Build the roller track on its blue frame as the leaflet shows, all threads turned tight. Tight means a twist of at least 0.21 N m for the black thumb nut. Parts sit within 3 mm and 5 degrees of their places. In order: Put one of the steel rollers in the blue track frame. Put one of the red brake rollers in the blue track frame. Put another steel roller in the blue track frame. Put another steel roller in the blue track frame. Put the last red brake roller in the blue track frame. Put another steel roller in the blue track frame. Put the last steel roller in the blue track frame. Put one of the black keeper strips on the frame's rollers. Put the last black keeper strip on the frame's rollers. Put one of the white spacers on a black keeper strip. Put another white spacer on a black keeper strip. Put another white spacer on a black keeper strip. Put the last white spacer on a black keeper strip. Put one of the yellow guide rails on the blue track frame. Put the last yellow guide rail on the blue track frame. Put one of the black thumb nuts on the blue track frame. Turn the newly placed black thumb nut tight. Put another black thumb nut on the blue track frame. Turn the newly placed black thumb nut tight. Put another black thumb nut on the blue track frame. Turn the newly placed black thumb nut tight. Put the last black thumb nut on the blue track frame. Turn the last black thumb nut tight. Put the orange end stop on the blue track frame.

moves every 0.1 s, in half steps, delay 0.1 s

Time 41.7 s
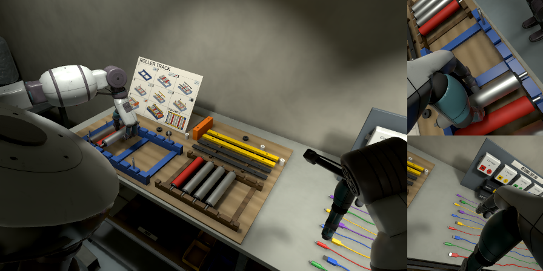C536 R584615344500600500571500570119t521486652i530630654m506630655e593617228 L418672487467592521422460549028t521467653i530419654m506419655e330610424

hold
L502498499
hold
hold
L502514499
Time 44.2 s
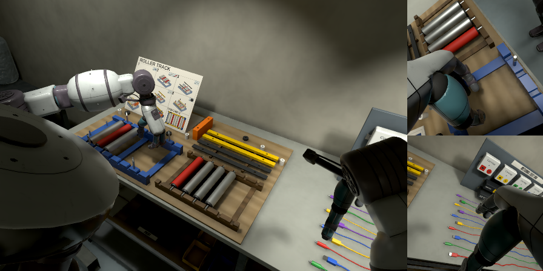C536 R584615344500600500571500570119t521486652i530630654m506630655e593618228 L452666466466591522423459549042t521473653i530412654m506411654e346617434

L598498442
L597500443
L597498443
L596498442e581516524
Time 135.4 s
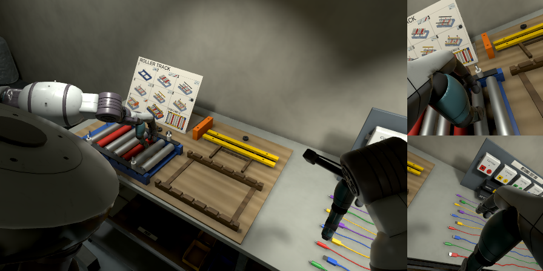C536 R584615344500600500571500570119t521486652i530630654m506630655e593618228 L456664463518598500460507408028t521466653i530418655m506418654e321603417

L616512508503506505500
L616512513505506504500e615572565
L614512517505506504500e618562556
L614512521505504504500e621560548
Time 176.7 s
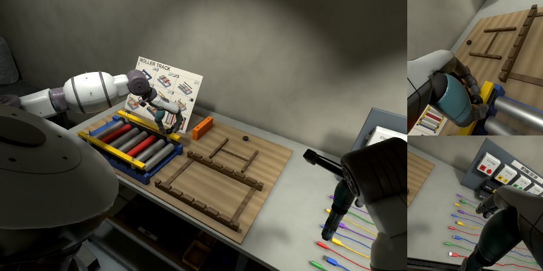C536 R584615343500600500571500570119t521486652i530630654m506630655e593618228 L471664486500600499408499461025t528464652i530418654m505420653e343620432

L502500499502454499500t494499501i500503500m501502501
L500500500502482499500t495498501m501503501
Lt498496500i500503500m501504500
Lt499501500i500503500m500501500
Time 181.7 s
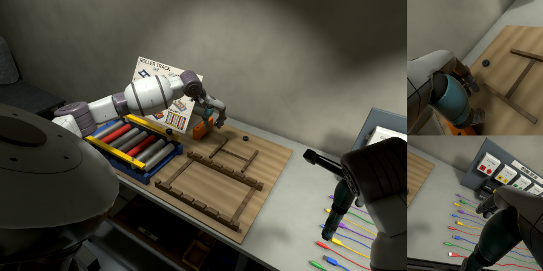C536 R584615344500600500571500570119t521486652i530630654m506630655e593618228 L522666500501600499417500445035t522470653i530415655m506414655e392631446

L563518516503458501500
L563518516503460501500
L563518516503460501500e580500497
L565518515503460501500
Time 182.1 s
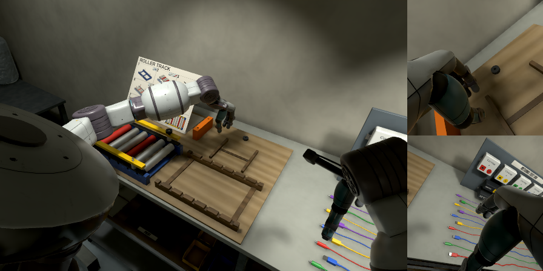C536 R584615344500600500571500570119t521486652i530630654m506630655e593618228 L534669503500600499436500424035t522470653i530415655m506414655e407633446

L563518516503458501500
L564518518503458501500
L563520516503458501500
L565518515503460501500
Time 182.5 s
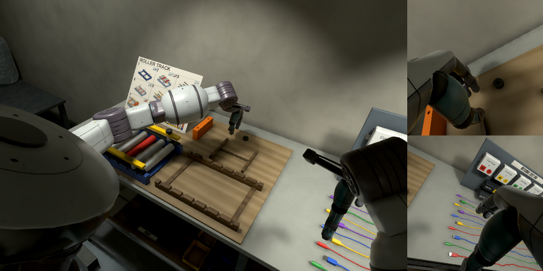C536 R584615344500600500571500570119t521486652i530630654m506630655e593618228 L547673507500600499460500408035t522470653i530415655m506414655e425633444

L563518516503460501500
L564518518503460501500
L553526515503466501500
L540534509503474501500
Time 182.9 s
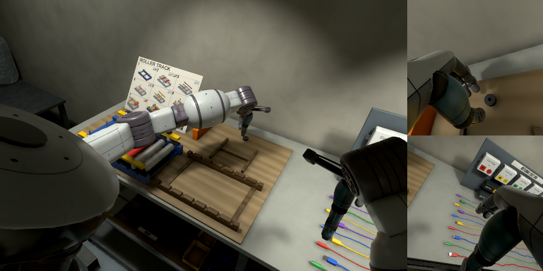C536 R584615344500600500571500570119t521486652i530630654m506630655e593618228 L560676510501600499487499401035t522470653i530415655m506414655e447632438

L519534505503484501500
L508518502
Le503494501
hold
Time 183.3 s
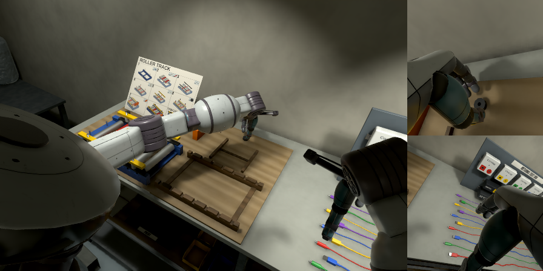C536 R584616344500600500571500570119t521486652i530630654m506630655e593618228 L564681511501600500496500400035t522470653i530415655m506414655e458631432

hold
hold
hold
hold
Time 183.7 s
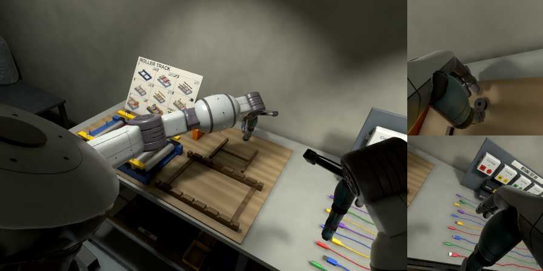C536 R584616344500600500571500570119t521486652i530630654m506630655e593618228 L564681511501600501496501400035t522470653i530415655m506414655e458631433

L501500502
hold
hold
hold
L500522500
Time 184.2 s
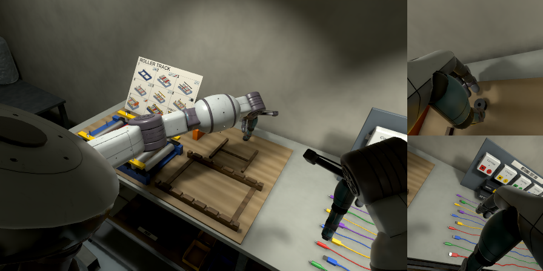C536 R584615344500600500571500570119t521486652i530630654m506630655e593618228 L564681511501600501496501400035t522470653i530415655m506414655e458630433

L499542498t500499500i500502500m500502500
L499542498t500496500i500505500m500506500
L502520499
L500504500i500505500m500506500
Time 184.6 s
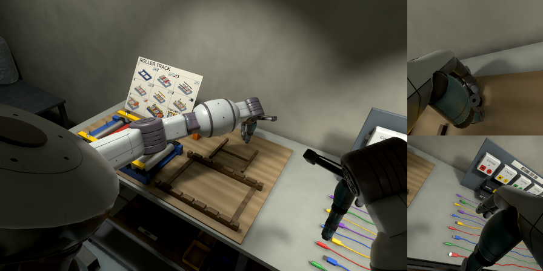C536 R584616344500600500571500570119t521486652i530630654m506630655e593618228 L564688511501600500496500400029t522467653i530418655m506418655e458633432

Lt500497501i500505500m500506500
L500500500i500505500m500506500
Lt500501500i500505500m500501499
Lt500495498i500503499m500503498
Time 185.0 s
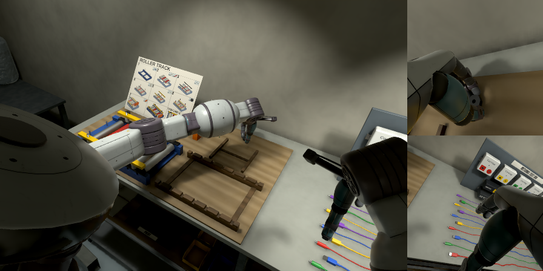C536 R584615344500600500571500570119t521486652i530630654m506630655e593618228 L564688511501600501496501400022t522466654i530423655m505423655e459634432

Lt501485496i500507498m501505498
L500494500t502476493i499512495m501508497
L499482498t501481495i499510497m501507498
L494456497t501483496
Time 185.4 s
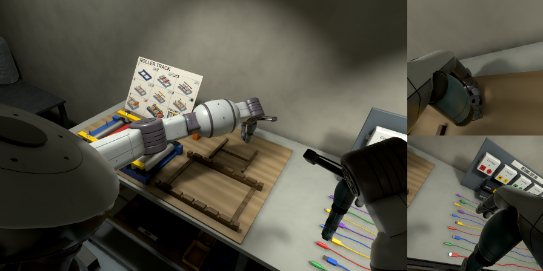C536 R584616344500600500571500570119t521486652i530630654m506630655e593618228 L565687511501600501496501400019t522463653i530425654m506423655e459634432

L487438489500504500500
L462438471500510500500t502482495i500511496m500508497e429490537
L436456450498518501500t502481494e388506547
L414472437498522501500t502478493i500513495m500509496e365518547
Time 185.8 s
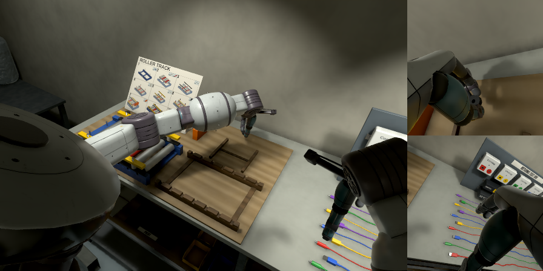C536 R584616343500600500571500570119t521486652i530630654m506630655e593618228 L560676507501600502492502400019t522463653i530425654m506423655e452631436

L411480431497524499500t502476492i499514495m501510496e366520537
L412484429497524499500e370514527
L412486429497524502500e377508519
L411486427497526502500i500514495e381502514
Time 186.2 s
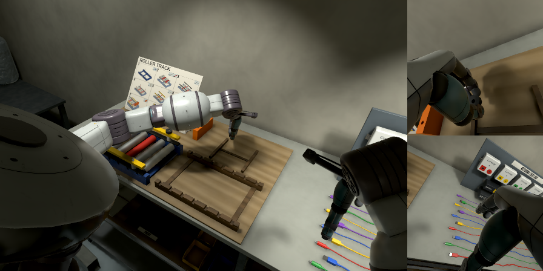C536 R584615344500600500571500570119t521486652i530630654m506630655e593618228 L542671493502600502475502403018t522463653i529425654m506424655e424635444

L410484430497526502500e384500508
L407486432497524502500e384494503
L406484434497524502500e386486499
L407486436497526502500e388484494
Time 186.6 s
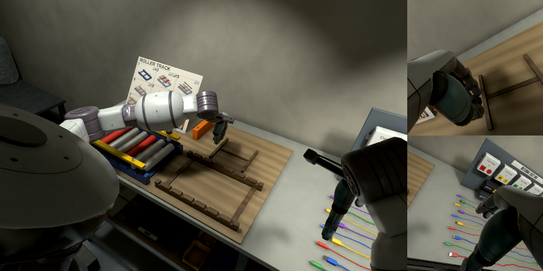C536 R584615344500600500571500570119t521486652i530630654m506630655e593618228 L523668479501600502459502409018t522463653i530425654m506423655e400635446

L406484439496526500500e385480489
L405484440496524500500e381472484
L401486442497524502500
L400482445497526502500
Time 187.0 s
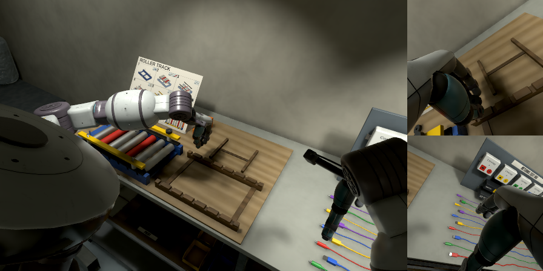C536 R584616344500600500571500570119t521486652i530630654m506630655e593618228 L504665467501600501444502417018t522463653i530425654m506423655e376631444

L400484447496526500500
L399484450497526499500
L397484451498524501500
L395484455498524501500
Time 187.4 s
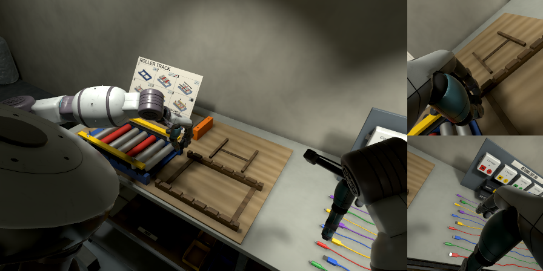C536 R584615344500600500571500570119t521486652i530630654m506630655e593618228 L484662456501600501430502429018t522463653i530425654m506423655e352623436

L396484457496524500500
L396484457496526500500
L396484457498526501500
L394482458498524501500e396418401
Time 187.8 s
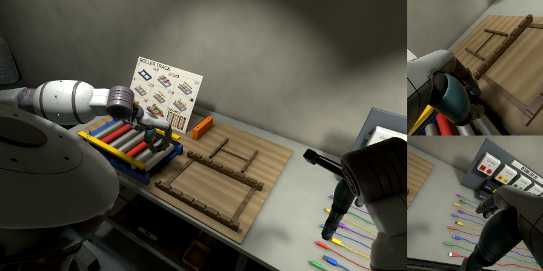C536 R584615344500600500571500570119t521486652i530630654m506630655e593618228 L462659447500600501418501442018t522463653i530425654m506423655e328609423

L397484458497524499500e409424396
L415498466497520499500e431436410
L440514477497514499500e455456436
L469520490
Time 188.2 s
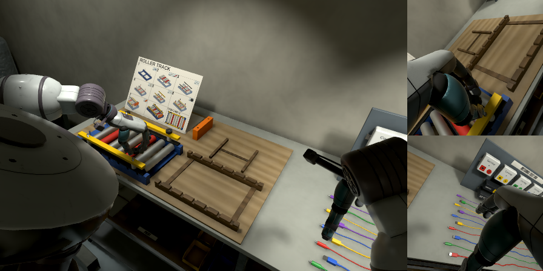C536 R584615343500600500571500570119t521486652i530630654m506630655e593618228 L443657439501600501411501455018t522463653i530425654m506423655e309593403

L490510499t503479494i499512496m500510496
Lt502484496i499509497m500508497
hold
hold
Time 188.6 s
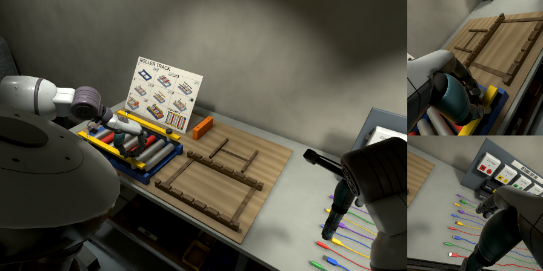C536 R584616344500600500571500570119t521486652i530630654m506630655e593618228 L441659438500600500410500457019t522464653i530425654m506424655e306590398

hold
hold
L500500500
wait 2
L502504499501502502500
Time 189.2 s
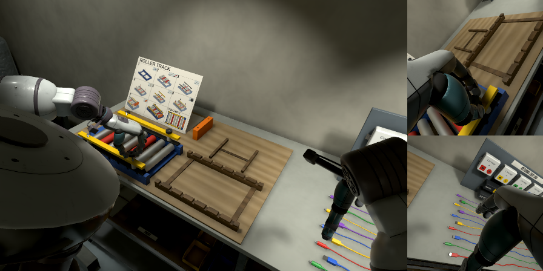C536 R584615344500600500571500570119t521486652i530630654m506630655e593618228 L441659438500600500410500457019t522464653i530425654m506424655e306590399

L503510501
L503516501
L501518502
L500512500
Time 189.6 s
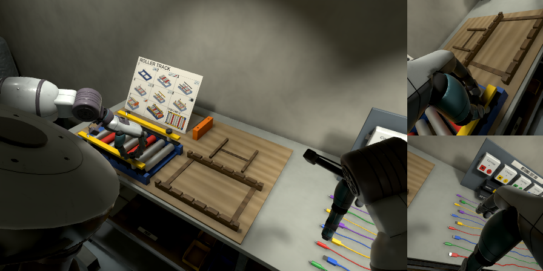C536 R584615344500600500571500570119t521486652i530630654m506630655e593618228 L441661438500600500409500458019t522464653i530425654m506424655e307591400

Lt501481495i500510497
Lt502479493i500511496m500508496
Lt502477493i500513496m500509496
Lt501483495i500509497m501507497
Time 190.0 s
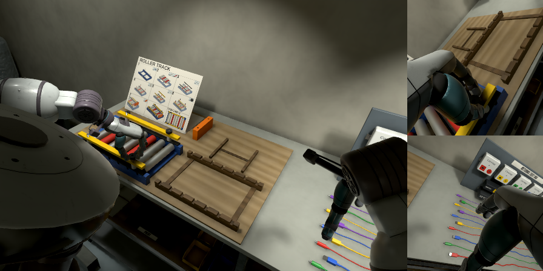C536 R584615344500600500571500570119t521486652i530630654m506630655e593618228 L441662438500600500409500458018t522463653i530425654m505424655e307591400

L500506500500506500500
L500510500500514500500
L499510498500534500500m500508497
L499504498500552500500i499509497
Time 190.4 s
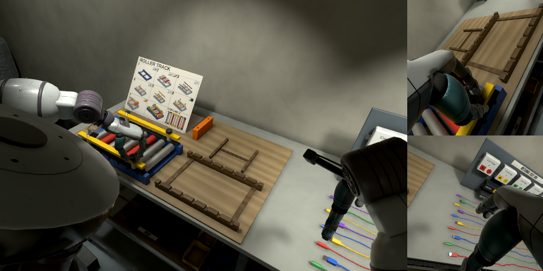C536 R584615344500600500571500570119t521486652i530630654m506630655e593618228 L441663438500600501407500464019t522463653i531425654m506423655e307591400

L499502498500560500500t501487497i499507498m500507498
L499500498498540501500t500496499i500503499m501502499
Lt500501500i501500500m501500500
Li500499500m501499500
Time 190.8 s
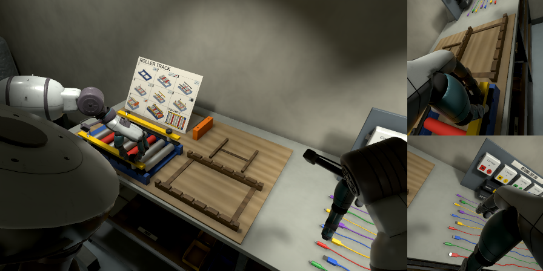C536 R584615344500600500571500570119t521486652i530630654m506630655e593618228 L441663438500600501400500495020t522464653i530424654m506423655e309593402

Li500499500m500499500
L499500498500502500500t500500499i500499500m500499500
Lt500503500i500497500m500497500
Lt500507500i500493500m500492499
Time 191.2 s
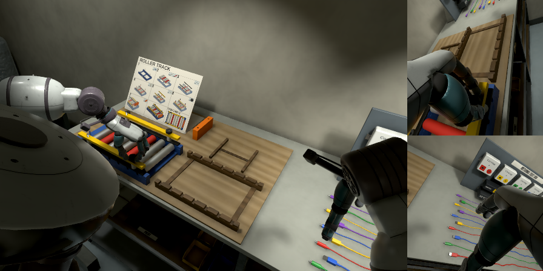C536 R584615344500600500571500570119t521486652i530630654m506630655e593618228 L441663438499600501400499496023t522465653i531423654m506421655e309593403

Lt500505500i500493500m500492499
Lt500502500i499495500m500496500
hold
Lm500501500
L503500505
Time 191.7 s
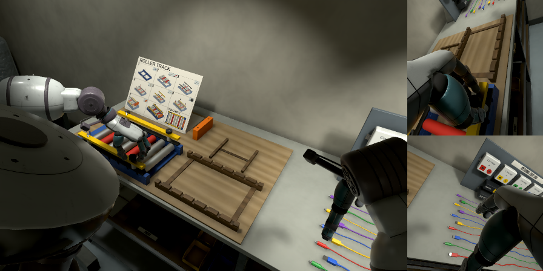C536 R584615344500600500571500570119t521486652i530630654m506630655e593618228 L441663438499600501400499496035t522470653i530415654m506414655e309593403

L518502522499500498500
L534504538
L545504534t499499500
L551504516t498493499
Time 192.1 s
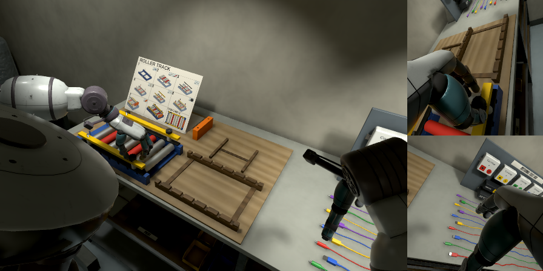C536 R584615343500600500571500570119t521486652i530630654m506630655e593618228 L444664441500600500400500496040t523475654i530415654m506414654e312595406

L553504488t501491499
L548500463t504490499
L516498449500498500500t507492500
L477498449
